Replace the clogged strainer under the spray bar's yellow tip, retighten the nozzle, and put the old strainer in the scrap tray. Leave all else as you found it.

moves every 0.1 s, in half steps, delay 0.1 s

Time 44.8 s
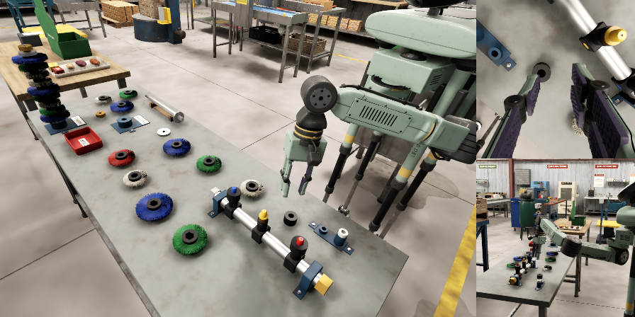C538 R540616368493598484400493501030e632578373

R477492482480532507500
R477492482478530506500
R477492482478530506500
R477492482478530506500
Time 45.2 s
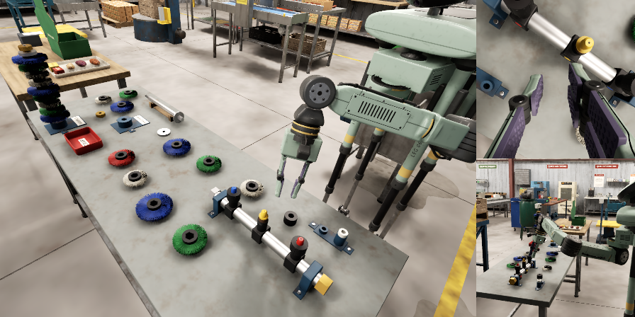C538 R535614365484595472403491524028e633577373

R476492484480530507500
R474490483480532507500
R475490482479532505500e515502500
R477492482479530505500e515502500
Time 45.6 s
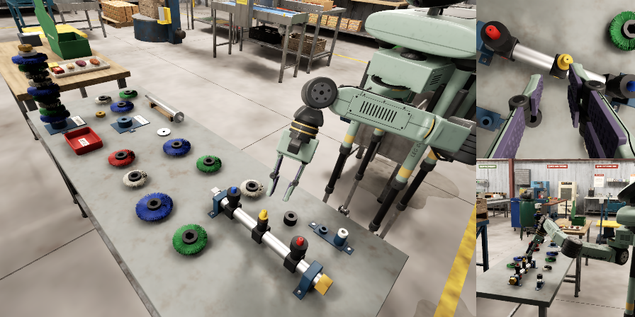C538 R530612361472588463412492547028e635579373

R479494483480530507500e518508498
R480500486482528508500
R479506488483526506500
R485516490488518504500
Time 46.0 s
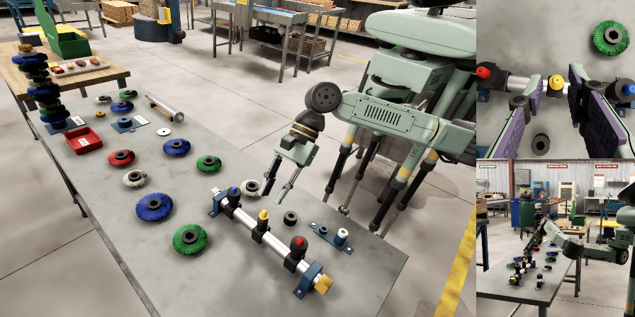C538 R525611358459581458425497566028e638580373

R491522494493510502500
R496516499
R500506500499502502500
hold
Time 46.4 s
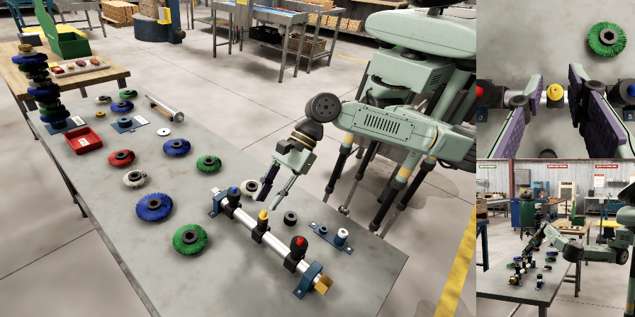C538 R523615356454578457431500573028e639584372

R501500498500500500500
R500502500
R500512500
R500522500
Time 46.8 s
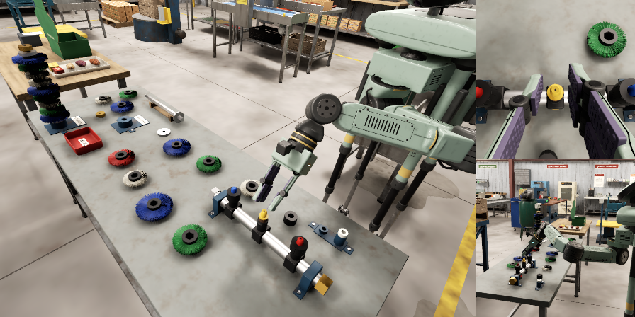C538 R523615356453577457432500573028e640584372

R500524500
R500520500
R500518500
R500516500500500500482
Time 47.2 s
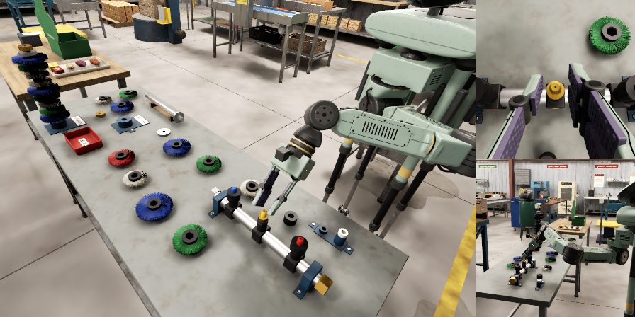C538 R523620356454577457432500573028e640587371

R500512500
R500508500
hold
hold
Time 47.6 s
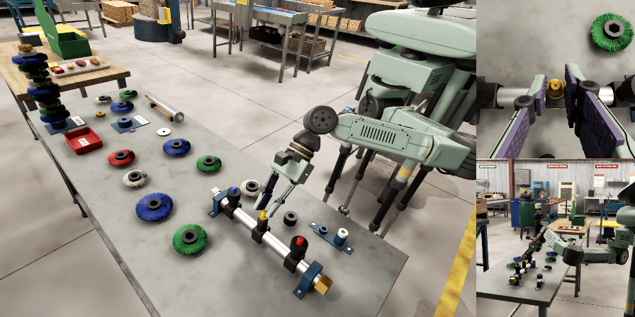C538 R523622356454577457432500573016e640588371

hold
hold
R500500500500500500496
R500500500500500500505
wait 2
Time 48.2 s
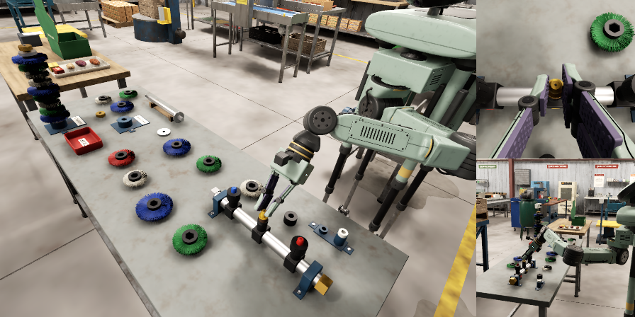C538 R523622356453577457432500573014e640588371

R500484500
R504468500
R516456502500498500500e510472506
R534460507500494500500e527470508
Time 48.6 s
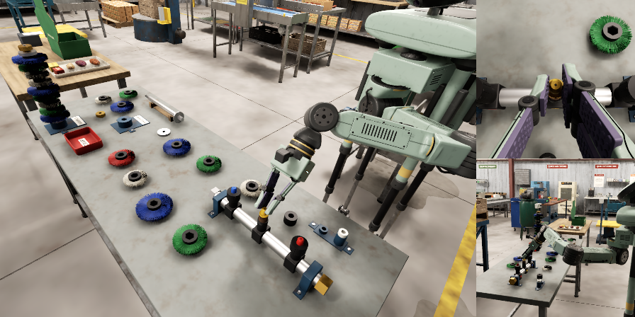C538 R524618356454577457432500573014e641585372

R563478514500490500500
R590500518500488500500
R604518519500486500500
R604528519501486498500e591510521
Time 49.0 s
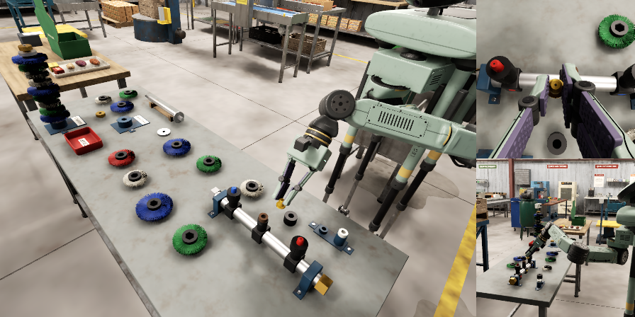C538 R538614359456577453426500568014e655584374

R603538521501486498500e587514525
R598546519501486498500e582520528
R586558517501488498500
R571568515503490499500
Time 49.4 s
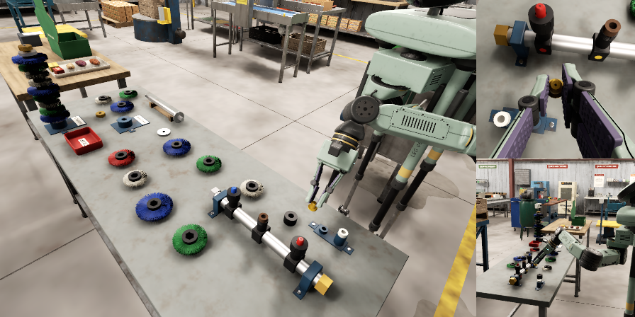C538 R558621363461577449421500561014e670587379

R548574510503494499500
R529574507501496498500
R514562503
R506546502
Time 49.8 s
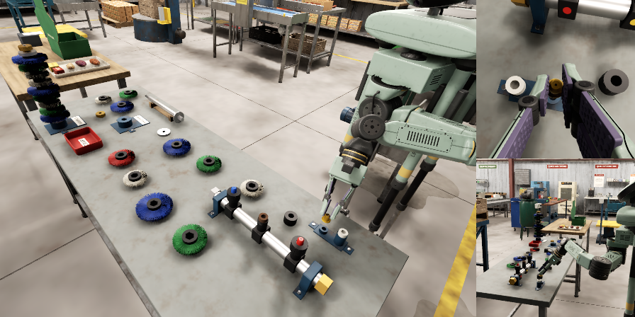C538 R569636365464577448418500557014e680595382

R500522500
hold
R500500500
hold
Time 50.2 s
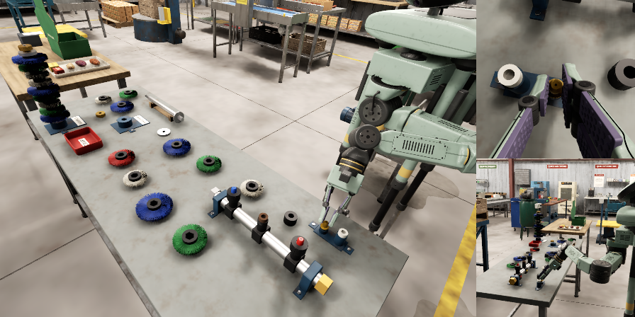C538 R569642365464577448417500556014e680598382

hold
R501502498
hold
R501506498
R501508498
R500510500
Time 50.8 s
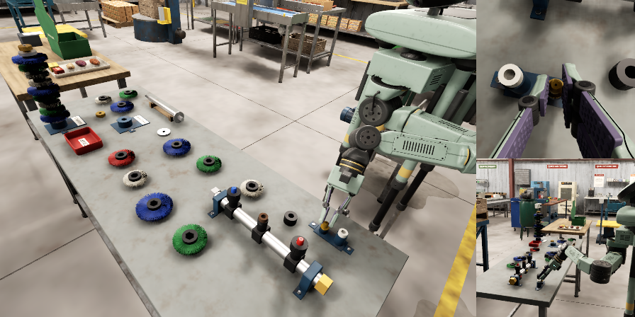C538 R570643365464577448417500557014e681599383

R500510500
R500498500
R500492500
hold
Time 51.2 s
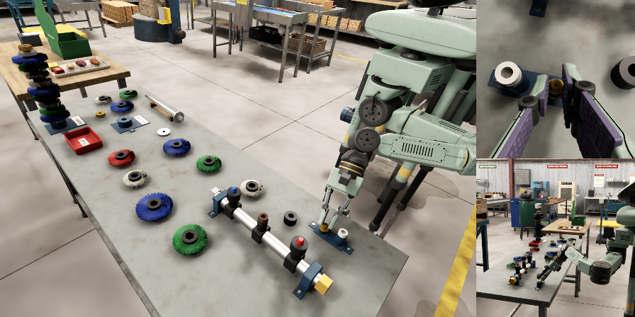C538 R570644365464577448417500556014e681600383

hold
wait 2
R500496500
R500494500
R500494500
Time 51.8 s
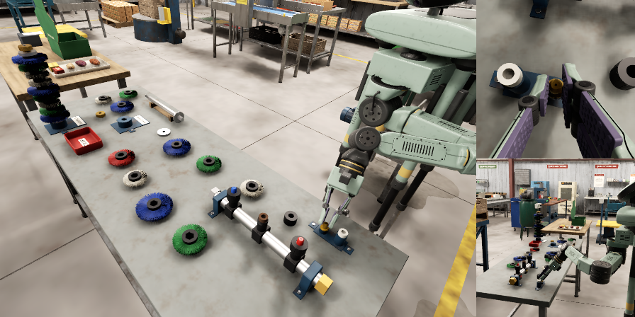C538 R570643365464577448417500556014e681599383

hold
hold
hold
R500502500
R500506500
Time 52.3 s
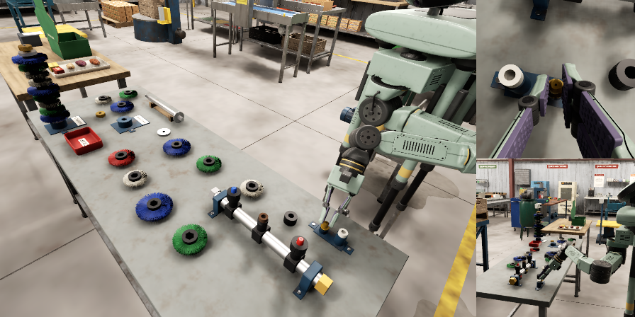C538 R570642365464577448417500556014e681599383

R500510500
R500510500
R500510500
R500510500
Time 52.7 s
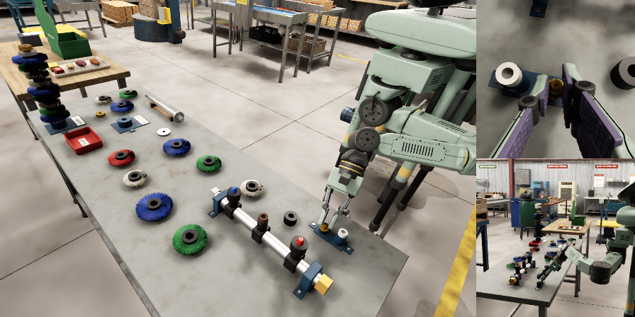C538 R570644365464577448417500556014e681600383

R500500500
hold
hold
hold
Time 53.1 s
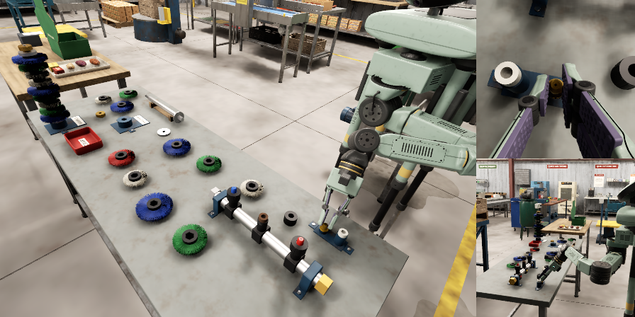C538 R569644365464577448417500556014e681600383

hold
hold
R500500500500500500512
hold
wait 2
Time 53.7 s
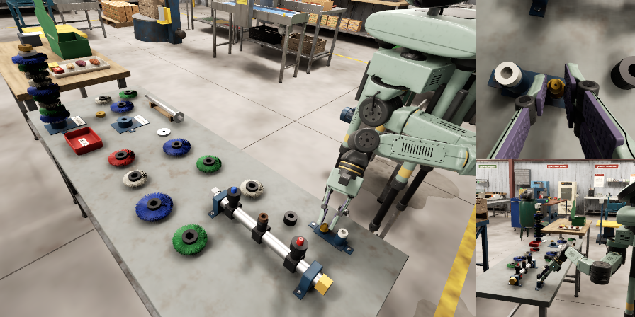C538 R569645365464577448417500556026e680600383

hold
hold
R500482500
R500464500
R498450499
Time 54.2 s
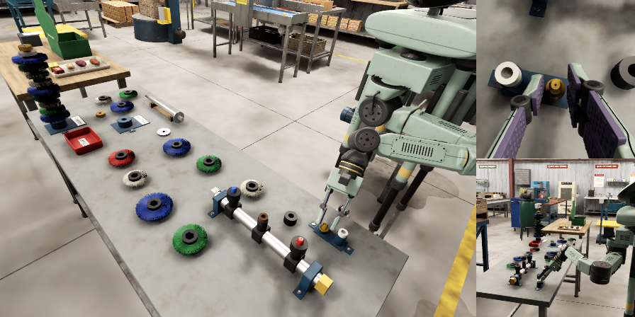C538 R569643365464577448417500556026e680599383

R492444499
R478436496499502502500
R458432492499506502510
R436438488500510500500
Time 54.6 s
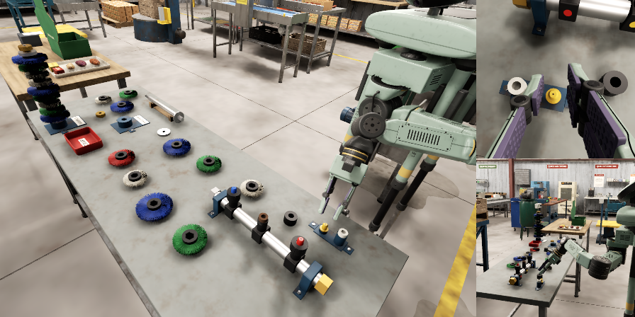C538 R566629364463577448418500557026e676591381

R420446484500512500500
R409456481499512502500e422470474
R404464482497512501500
R400470482497514501500
